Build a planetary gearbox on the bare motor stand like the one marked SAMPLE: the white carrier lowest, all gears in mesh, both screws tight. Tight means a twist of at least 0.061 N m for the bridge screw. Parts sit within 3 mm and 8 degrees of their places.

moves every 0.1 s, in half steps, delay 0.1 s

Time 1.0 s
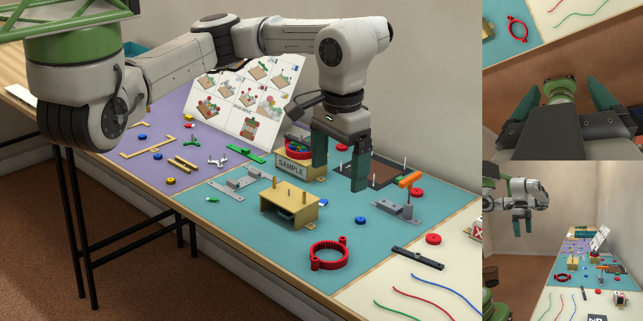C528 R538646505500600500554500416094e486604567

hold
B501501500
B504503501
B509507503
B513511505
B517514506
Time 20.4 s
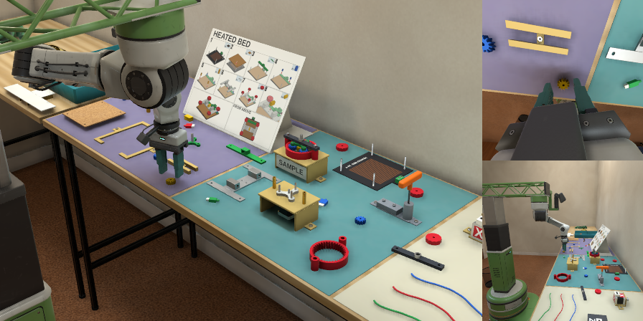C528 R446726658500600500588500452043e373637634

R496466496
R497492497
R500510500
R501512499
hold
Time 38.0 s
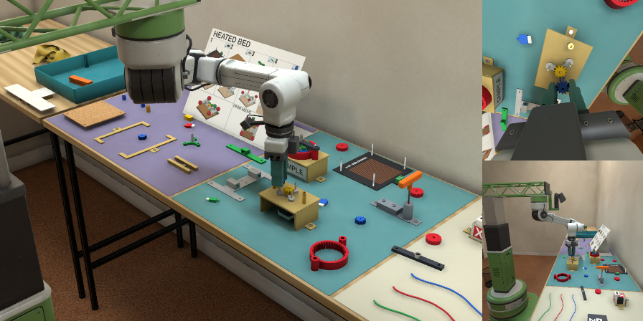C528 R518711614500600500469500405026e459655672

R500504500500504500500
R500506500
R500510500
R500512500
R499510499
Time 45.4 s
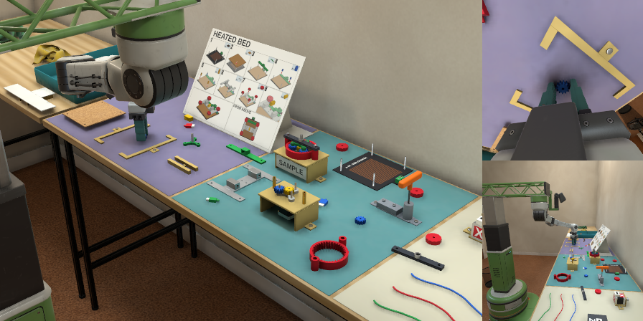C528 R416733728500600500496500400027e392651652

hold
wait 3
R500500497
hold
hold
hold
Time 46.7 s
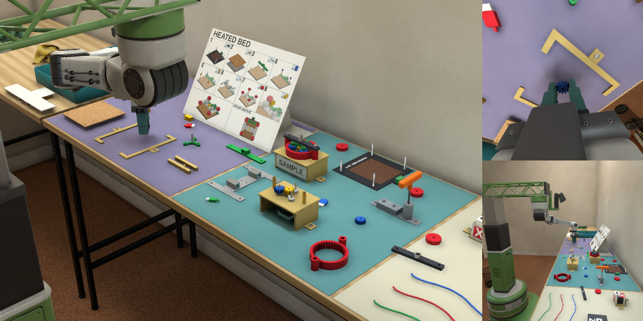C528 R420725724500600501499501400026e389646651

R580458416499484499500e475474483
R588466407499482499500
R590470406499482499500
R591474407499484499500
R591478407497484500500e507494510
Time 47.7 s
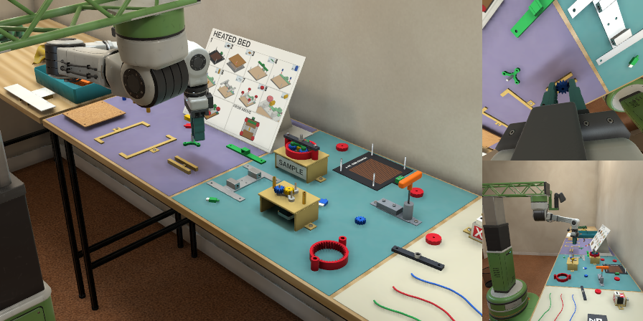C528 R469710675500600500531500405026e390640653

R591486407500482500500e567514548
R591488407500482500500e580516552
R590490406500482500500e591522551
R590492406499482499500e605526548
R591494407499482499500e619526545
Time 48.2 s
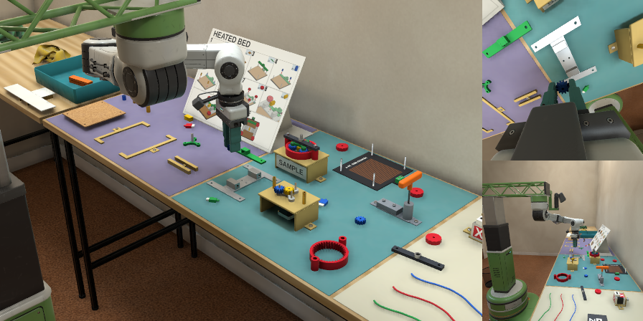C528 R493707651500600500545500411026e412645667

R591496407499482499500
R592496406500482500500
R590498406500482500500
R590502409500482500500e646528504
R579506417499484499500e630524492
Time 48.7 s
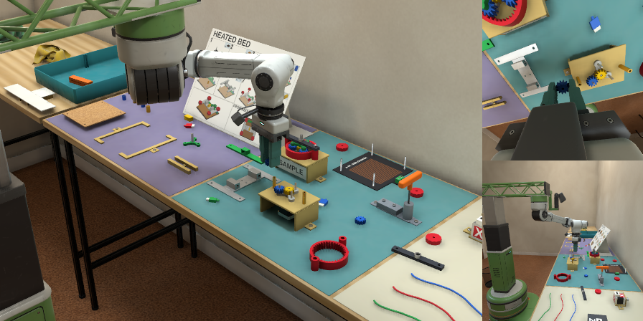C528 R515707629499600500558500418026e442652673

R566510431500486497500e607522484
R543516456
R522518476500496500500
R508514491
hold
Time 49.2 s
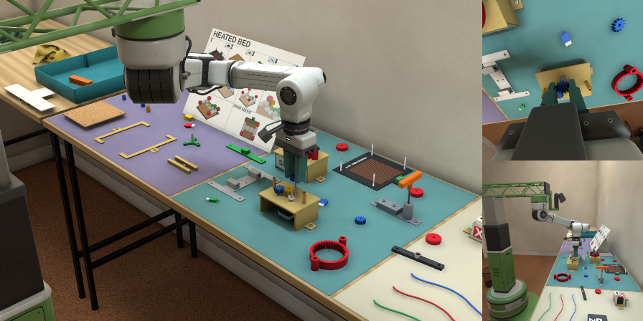C528 R528711616500600500565500424026e466658670

hold
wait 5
R500502500500498500500
R500504500
R500508500
R499510499
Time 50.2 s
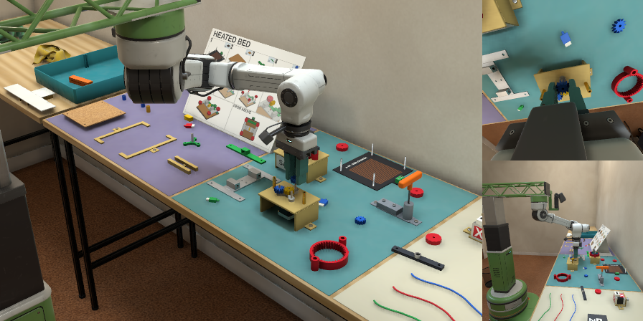C528 R528711616500600500565500424026e466659670

R499510499
R500510500
R500510500
R500510500
R500510500
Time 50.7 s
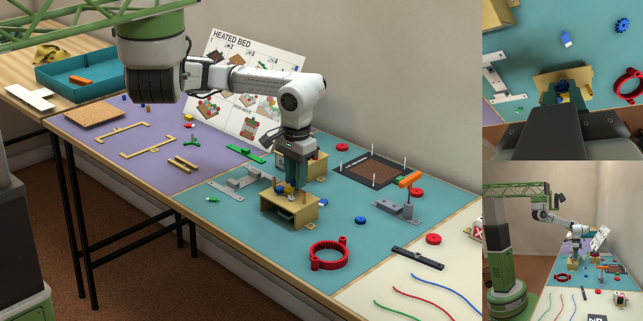C528 R528714616500600500565500424026e466660670

R500512500
R500510500
R500508500
hold
hold
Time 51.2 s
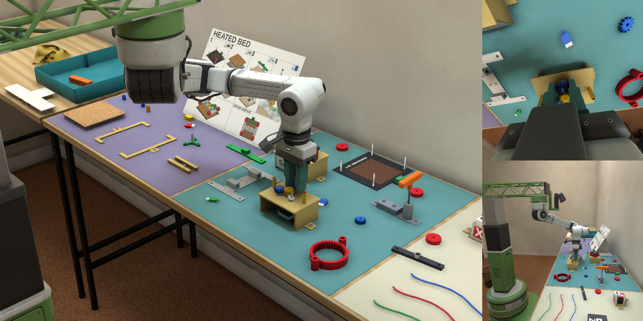C528 R528717616500600500565500424026e465661669

R500500500500500500510
R500500500500500500506
hold
hold
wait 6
R501482499500502500500
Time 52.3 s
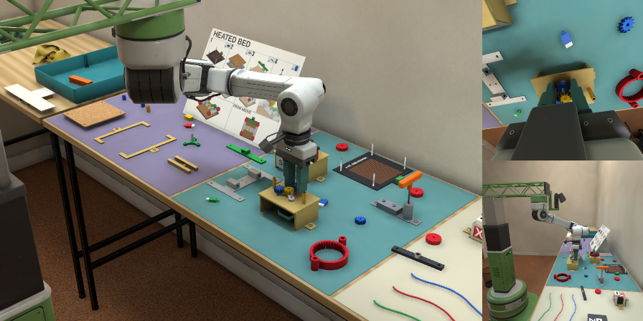C528 R528717616500600500565500424032e465662669

R507464495500508500500
R529462489500526500500
R552472479500546500510e566464496
R565484473500560500500
R571496473500566500500
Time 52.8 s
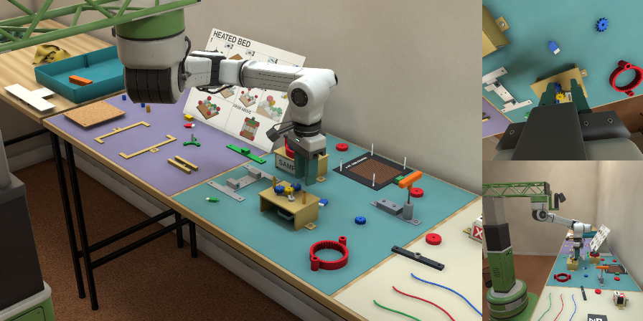C528 R536710613500600500546500411032e473656670

R572508472500566500500
R572514472499566499500
R571520473499568499500e565490470
R571524473501568499500e565488468
R568532473501564499500e564494463
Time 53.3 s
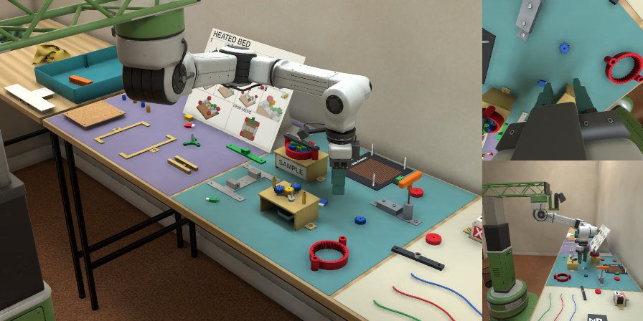C528 R557714606499600500480500402042e496651662

R563538476500558500500
R545536484499540499500
R524530489500522497500
R508518497500510497500
hold
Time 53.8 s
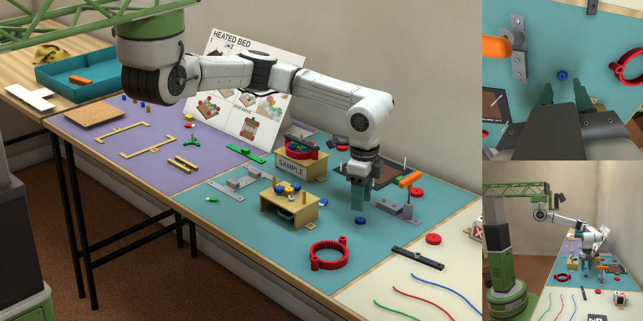C528 R567722602500600500450500413042e505653656

R500500500500500500500
hold
R500498500
hold
hold
hold
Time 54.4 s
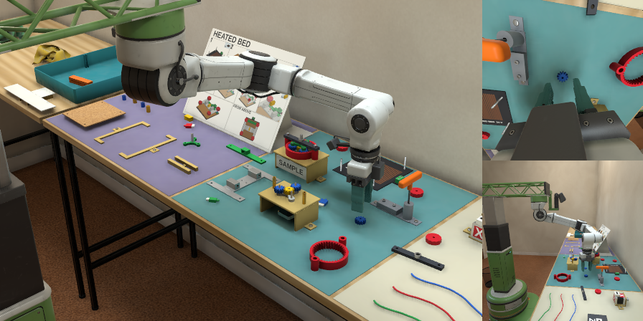C528 R567722602500600500450500414042e505654655

R500516500
R500532500
R500540500
R500540500
R500536500
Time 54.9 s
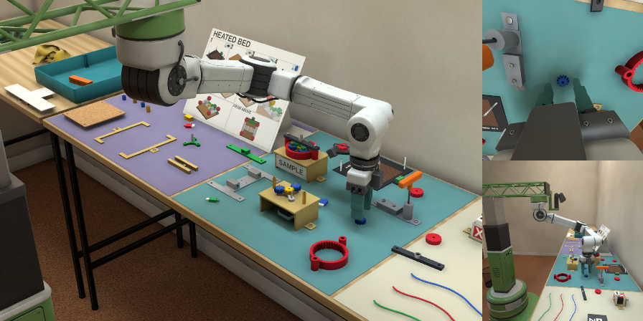C528 R567728602500600500450500414042e504657655

R499526499500502500500
R500512500e501500499
R500504500
hold
hold
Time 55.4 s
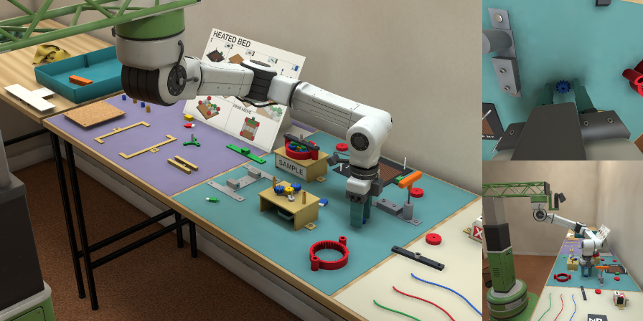C528 R567733602500600500449500414042e504659653

R500498500500500500460
R500498500500500500460
R500500500500500500460
hold
R500500500500500500462
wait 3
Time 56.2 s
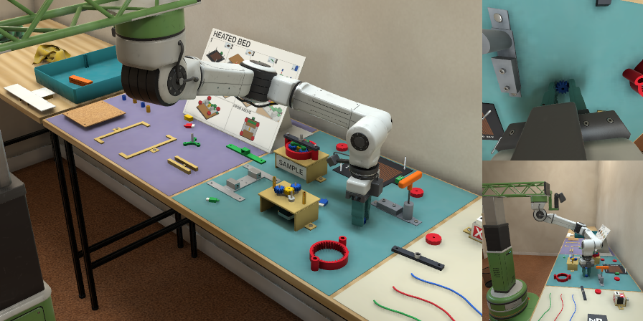C528 R567733602500600500449500414026e504659653

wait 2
R499478499
R493456499500502500500
R472432504500516500500
R447422508500530500500e473450538
R418420509500546500500
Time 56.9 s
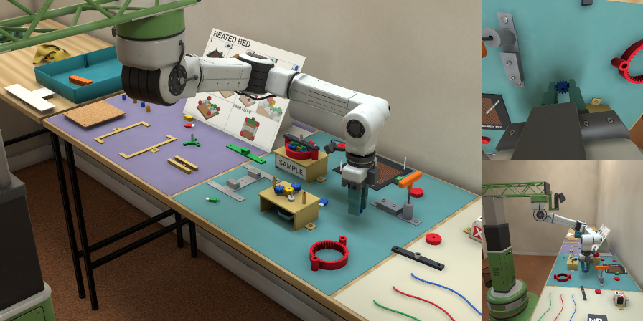C528 R563723603500600500442500418026e503655656

R398430510500558500500
R384446513500566503500
R382460513500568503500
R391478512500564503500e428470537
R407494509500554500500e437474527
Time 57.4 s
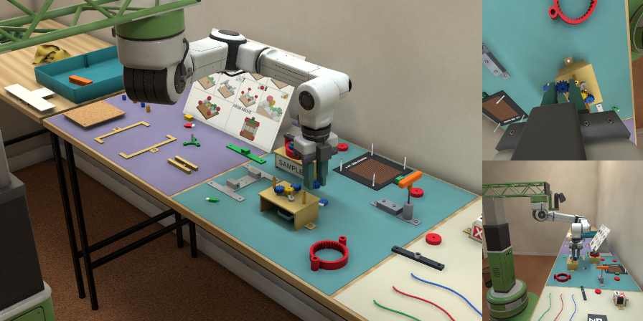C528 R533708606500600500406501465026e482642670

R439512507499534501500e455494516
R469522504499516501500
R492518500
R499506499500502500500
hold
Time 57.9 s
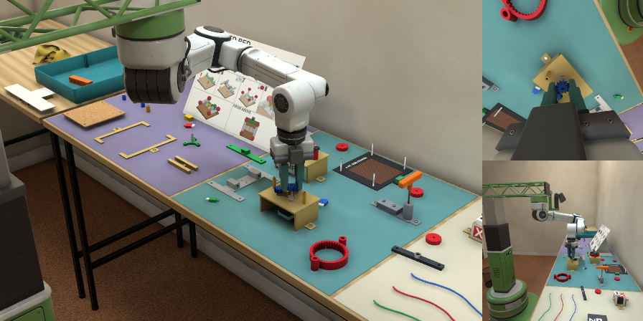C528 R525711606500600500402500481026e476642672

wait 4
R500500500
R500502500
R500504500
R500508500
R500510500
R500510500
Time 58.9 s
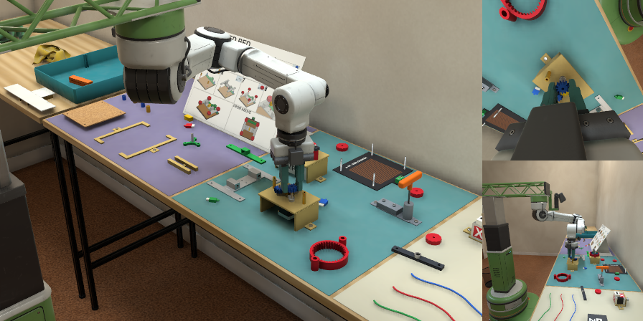C528 R525712606500600500402500481026e476643672

R500510500
R500510500
R499510499
R499510499
R500510500
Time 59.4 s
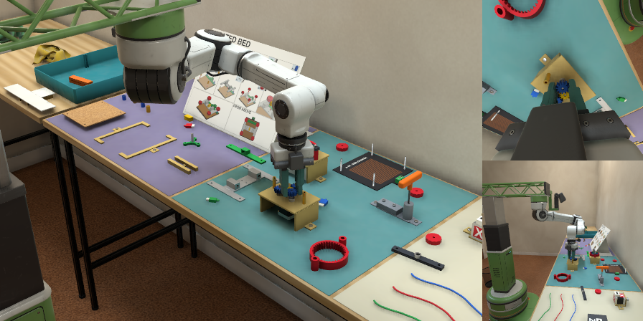C528 R525715606500600500402500481026e476644672

R500510500
R500508500
hold
hold
R500502500500500500510
R500502500500500500506
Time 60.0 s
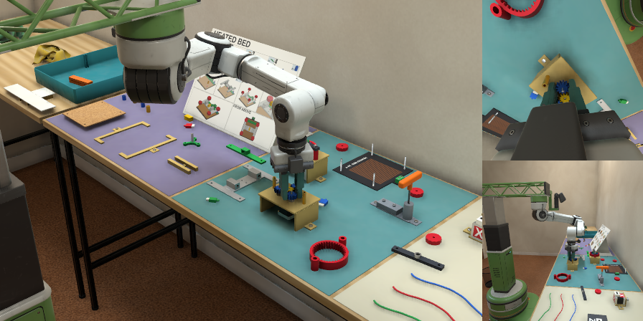C528 R525717606500600500402500481026e476646672

hold
hold
hold
hold
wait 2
R500480500
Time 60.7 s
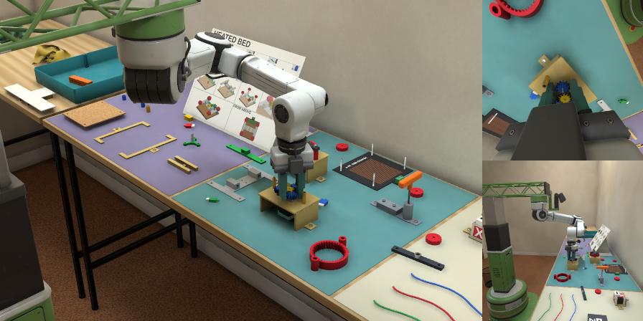C528 R525717606500600500402500481032e476646672

R501464499
R505460488500506500500
R510466474500516500540
R522480450500534500540
R532492426500550500540
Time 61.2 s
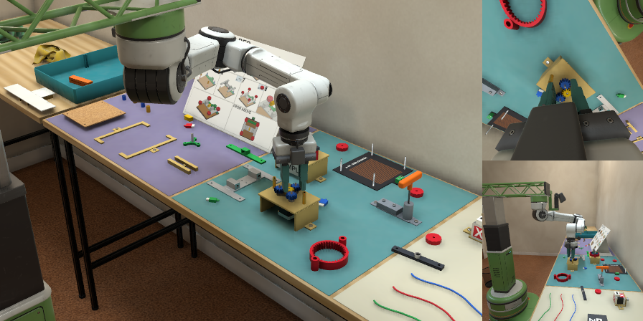C528 R527709603500600500401500489032e479642672

R540504409501560501540e614498444
R541512405500564500540e612500435
R543522403500564500540e605506428
R541530405499562499540
R538538415499556499535
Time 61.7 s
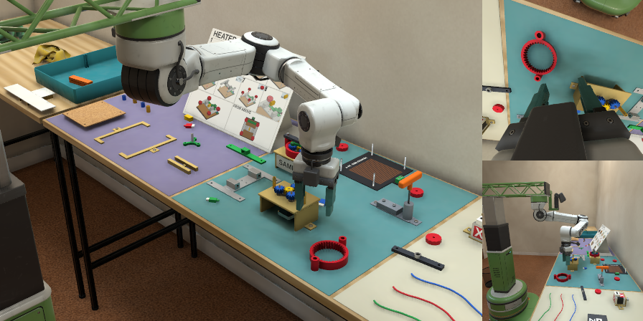C528 R538712579499600500410499543064e506642657

R530542432500546500500
R519538455500530500500
R509530478500516497500
R503518494
hold
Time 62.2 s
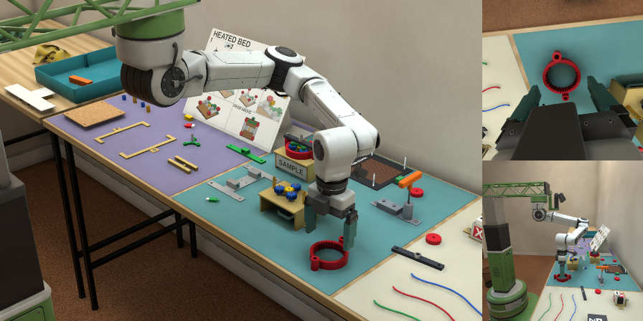C528 R543722566500600500427500569094e520648644

hold
hold
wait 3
R499514499
R500530497
R500538497
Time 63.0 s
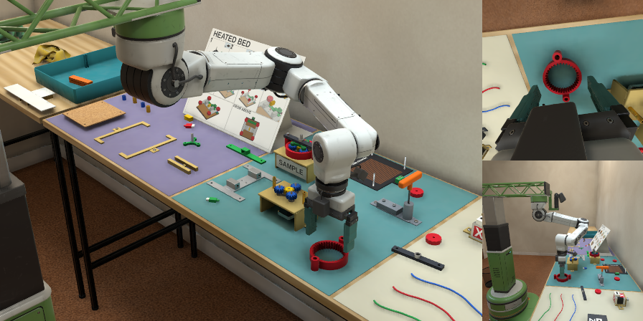C528 R543724566500600500427500569094e519650643

R500538500e500514494
R500532500
R500524500
R500514500
hold
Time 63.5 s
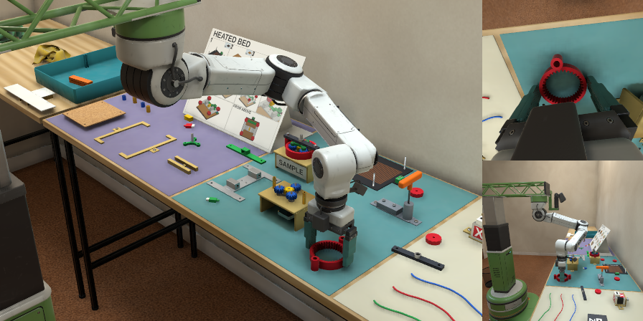C528 R544732566500600500427500569094e519653642

hold
hold
R499498499499500501460
R499500499500500500460
R500500500500500500460
hold
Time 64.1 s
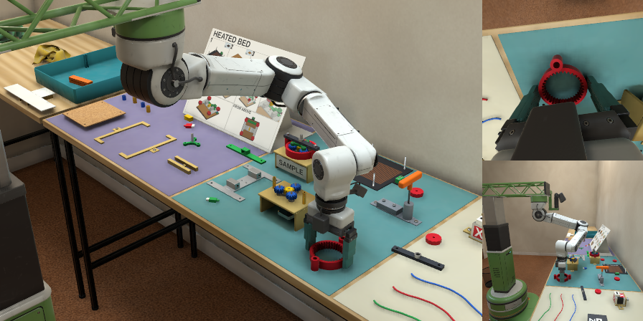C528 R543733566500600500427500568094e519654642

R500498500500500500460
R500498500500500500490
R500500500500500500490
R500500500500500500490
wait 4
R499478501
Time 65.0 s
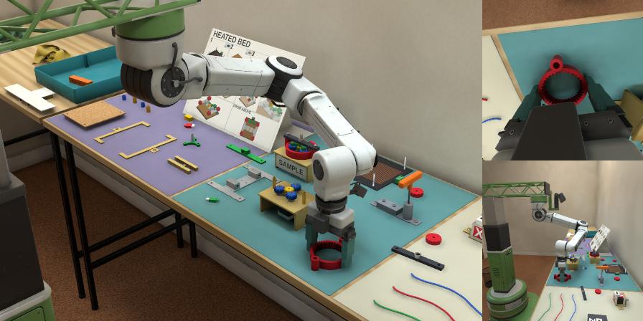C528 R544733566500600500427500569087e519654642

R499454504500496500500
R492428520500480500500
R483414539500464500500
R476420559500448500500e456460557
R472436569501436501500e445464563
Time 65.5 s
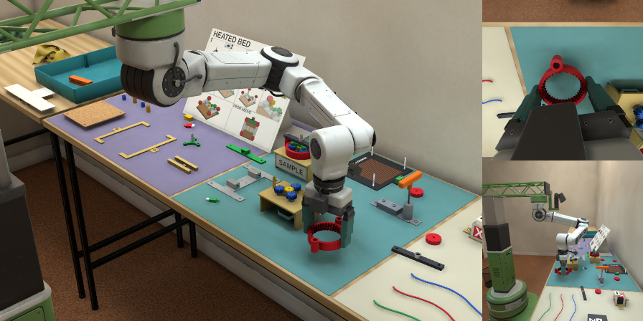C528 R541717572501600500416501554087e513645651

R469452575501430501500
R469462575500430500500
R469470575500432500500
R468478576500432500500
R469486575500430500500
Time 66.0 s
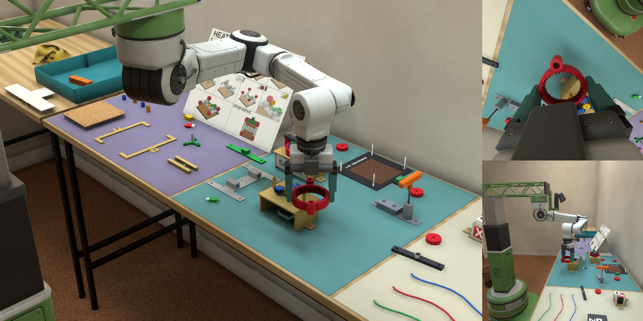C528 R533707589501600500400501500087e497642663

R469490575501430501500e415496539
R470500573500432503500e411500535
R472510569499436501500e412504528
R479520549500456500500e437512515
R488524525501478499500
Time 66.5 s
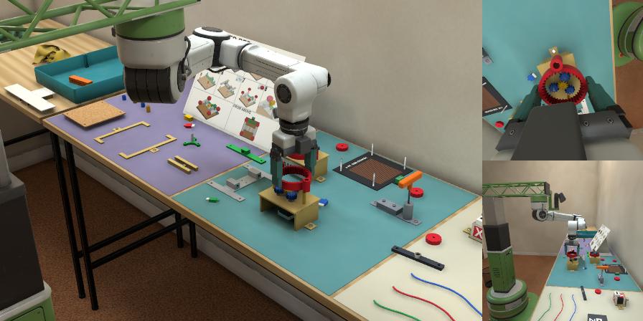C528 R525706609500600499419500441087e473642673

R498518509501492501500
hold
R500500500500500500500
hold
hold
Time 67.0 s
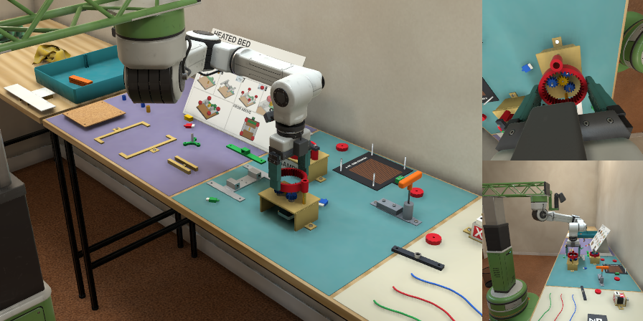C528 R524709612500600500426500433087e469645674

hold
R500498500
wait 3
R500502500
R500506500
R500506500
R501504499
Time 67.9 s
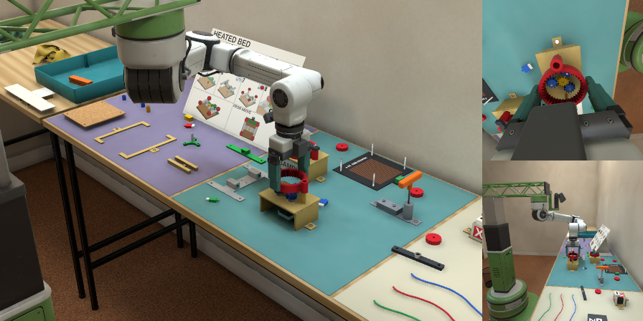C528 R524710612500600500426500433087e469645674

hold
R499500501
hold
R499500499
hold
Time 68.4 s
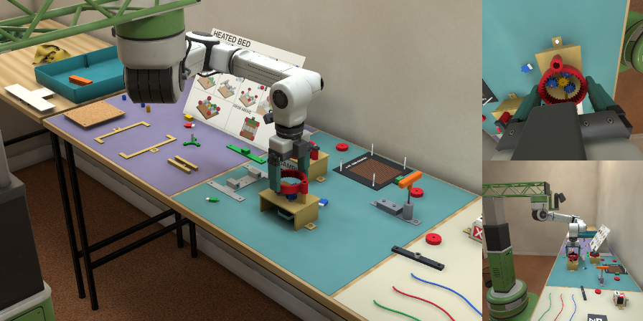C528 R524710612500600500425500433087e469645674

R500500500
hold
R499498499
R499500499
R500504500
R500508500
R500508500
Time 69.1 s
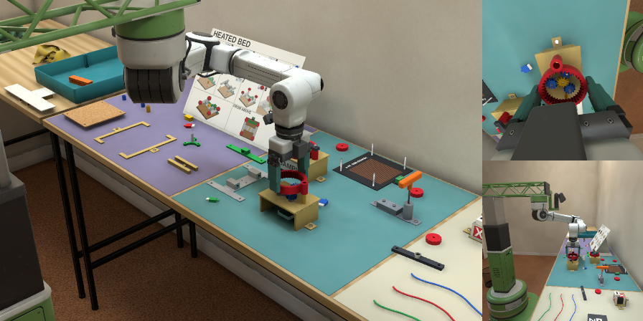C528 R524711612500600500426500433087e469646673

R500508500
R501508499
R501506499
R503502500
R501500501
